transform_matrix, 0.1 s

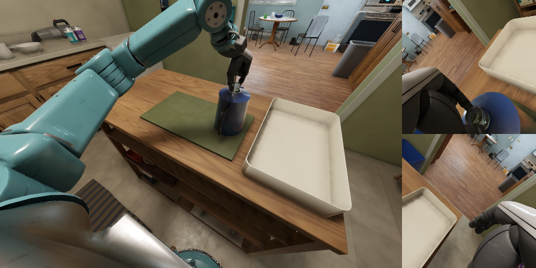R 493 -200 1213, 0 0 -100, 100 0 0, 96, tips 15 -12 123, 21 106 124, 4 106 125. L 609 151 1037, 2 -1 -100, -94 34 -2, 11, tips 15 -29 124, 15 -66 124, 7 -45 62. Camera 188 40 1246, 60 34 -72, 50 -87 0
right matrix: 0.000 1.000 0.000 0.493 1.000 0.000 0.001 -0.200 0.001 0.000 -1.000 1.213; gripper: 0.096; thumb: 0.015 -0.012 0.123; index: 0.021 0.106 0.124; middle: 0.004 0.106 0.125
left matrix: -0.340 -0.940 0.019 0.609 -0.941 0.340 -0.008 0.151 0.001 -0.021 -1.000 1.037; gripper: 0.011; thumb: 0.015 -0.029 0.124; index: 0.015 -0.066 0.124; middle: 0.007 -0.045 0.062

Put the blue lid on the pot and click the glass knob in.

right matrix: 0.000 1.000 -0.001 0.493 1.000 0.000 0.000 -0.200 0.000 -0.001 -1.000 1.213
left matrix: -0.340 -0.940 0.019 0.609 -0.941 0.340 -0.008 0.151 0.001 -0.020 -1.000 1.036; gripper: 0.000; thumb: 0.015 -0.033 0.123; index: 0.016 -0.062 0.123
